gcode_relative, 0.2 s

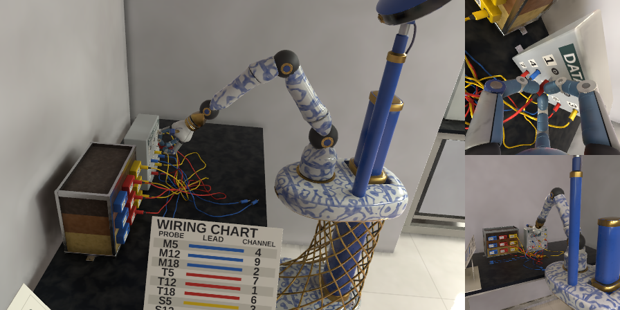R 676 -99 180, 69 -14 -71, 19 -91 36, 11, tips 0 -14 132, 10 5 131, -12 8 132. Base. Camera 677 1334 990, -17 -85 -50, -99 15 7

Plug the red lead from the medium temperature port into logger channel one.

G91 G1 X2.4 Y-0.7 Z-1.2 A0.0 B0.0 C0.0 S0.0
